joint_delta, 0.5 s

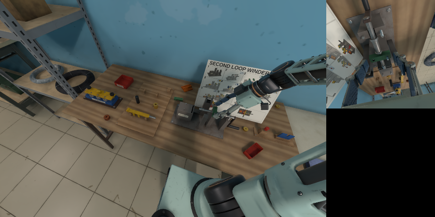R joints 51 23 42 117 15 52 69, 432 19 147, 0 46 -89, -100 -1 0, 76. Torso joints 344. Base. Camera -10 160 642, 56 21 -80, 34 -94 0

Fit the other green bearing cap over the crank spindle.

R434481510425505561575464 B500500500
